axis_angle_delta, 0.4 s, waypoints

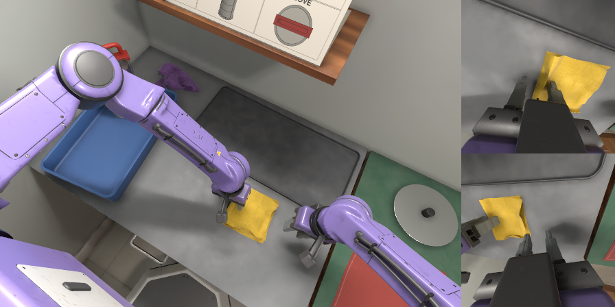R 443 -165 87, -5 25 -97, 18 -95 -26, 30. L 436 17 17, 1 -9 -100, 14 -99 9, 44. Base. Camera 219 -79 798, 40 22 -89, 55 -84 4

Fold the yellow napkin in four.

left position: 0.1 -0.3 -0.4; rotation: 0.95 -0.16 0.26 0.8; gripper: 3.2
base: 0.0 0.0 0.0
